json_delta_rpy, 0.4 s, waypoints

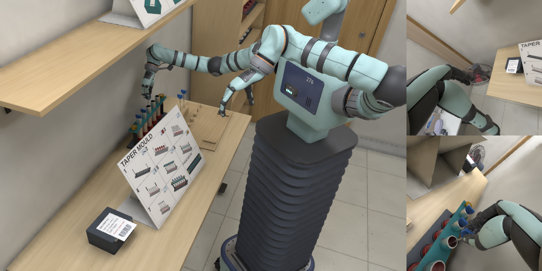R 420 -574 204, 5 0 -100, 81 59 4, 2, tips 13 30 104, 20 44 105, 6 45 105. L 439 113 551, 0 0 -100, -100 0 0, 81, tips 13 10 103, 18 -89 104, 3 -90 105. Base. Camera 949 743 1067, -43 -67 -61, -86 51 5

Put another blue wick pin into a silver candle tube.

{"right": {"position": {"x": 0.8, "y": 0.1, "z": -35.5}, "rotation": {"roll": -0.2, "pitch": 0.0, "yaw": 0.0}, "grip": 0.00, "thumb": {"thumb_x": 1.1, "thumb_y": 10.3, "thumb_z": -3.9}, "index": {"index_x": -1.3, "index_y": -5.8, "index_z": -2.2}, "middle": {"middle_x": -0.6, "middle_y": -4.6, "middle_z": -2.1}}, "left": {"position": {"x": 0.3, "y": 0.1, "z": -0.1}}}
